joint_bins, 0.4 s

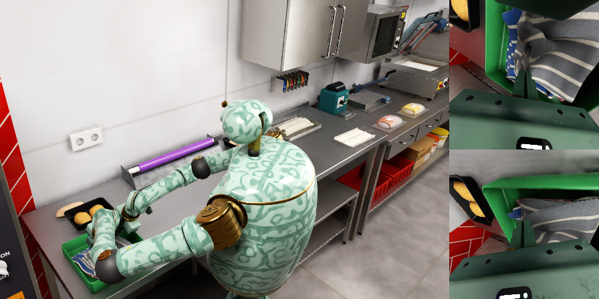R joints 63 1 -85 66 56 -82 23, 552 43 81, 52 5 -85, -82 29 -49, 3. L joints 64 31 -83 83 -151 70 111, 570 155 81, 45 -10 -89, -83 30 -46, 2. Torso joints 522. Base. Camera -271 948 1105, 33 -81 -48, -92 -39 3

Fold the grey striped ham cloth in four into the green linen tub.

126 128 126 128 122 130 130 1 123 130 130 128 127 121 130 2 128 128 128 128
